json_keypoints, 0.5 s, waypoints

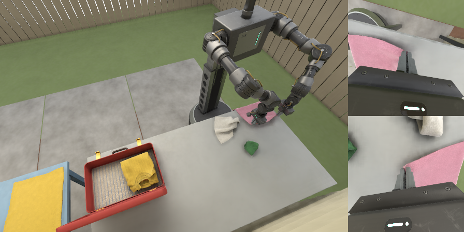R 501 -100 51, -6 0 -100, -99 15 6, 4. L 532 122 52, -6 1 -100, 99 -14 -6, 2. Base. Camera 855 -908 1146, -52 24 -82, 46 89 -3
{"right": {"points": [508.4, -100.0, 171.0, 512.5, -101.3, 50.5, 489.2, -97.9, 52.0]}, "left": {"points": [539.6, 121.0, 171.4, 543.1, 120.7, 51.0, 521.0, 123.8, 52.4]}, "base": [0.0, 0.0, 0.000]}

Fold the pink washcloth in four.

{"right": {"points": [509.7, -100.8, 168.5, 514.2, -101.3, 48.1, 493.9, -98.3, 49.1]}, "left": {"points": [541.4, 120.6, 168.7, 546.0, 119.9, 48.3, 525.4, 122.8, 49.3]}, "base": [0.0, 0.0, 0.001]}
